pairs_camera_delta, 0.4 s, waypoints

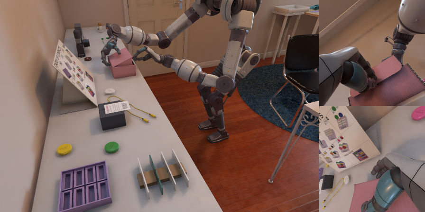R -319 -331 1433, 51 71 -49, -77 63 11, 86, tips 21 4 153, 29 112 154, 6 108 154. L -169 -341 1485, -91 41 -9, 28 75 60, 0, tips 21 -51 153, 30 -64 155, 6 -61 153. Base. Camera 1448, -2 -83 -56

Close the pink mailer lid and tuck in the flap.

R: position x=-7 y=-4 z=-4 rotation rx=+1.3 ry=+6.8 rz=-6.8 grip=-1 thumb thumb_x=+0 thumb_y=+0 thumb_z=+0 index index_x=+0 index_y=+1 index_z=+0 middle middle_x=+0 middle_y=-2 middle_z=+0 | L: position x=-19 y=-22 z=-23 rotation rx=+1.2 ry=+1.7 rz=-2.6 thumb thumb_x=+2 thumb_y=-15 thumb_z=-6 index index_x=-1 index_y=+11 index_z=-4 middle middle_x=+0 middle_y=+2 middle_z=-1 | base forward=+0 left=+0 turn_left=+0.0
